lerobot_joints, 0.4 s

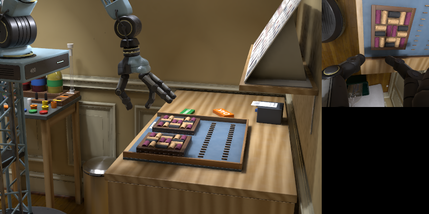R joints 16 27 11 125 -12 21 0, 615 -58 187, 14 0 -99, 99 7 14, 47, tips 0 -37 176, 30 124 157, 0 34 179, -30 125 157. Torso joints 602. Camera 1169 -1505 616, -30 92 -27, 95 31 1
{"j1.pos": 15.8, "j2.pos": 27.4, "j3.pos": 11.0, "j4.pos": 124.9, "j5.pos": -11.9, "j6.pos": 20.7, "j7.pos": 0.4, "grip.pos": 31, "thumb_x.pos": 0.0, "thumb_y.pos": -36.7, "thumb_z.pos": 176.3, "index_x.pos": 30.3, "index_y.pos": 124.5, "index_z.pos": 157.0, "middle_x.pos": 0.0, "middle_y.pos": 34.0, "middle_z.pos": 178.5, "ring_x.pos": -30.3, "ring_y.pos": 124.6, "ring_z.pos": 157.1, "t1.pos": 602.1}

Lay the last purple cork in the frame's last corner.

{"done": true}
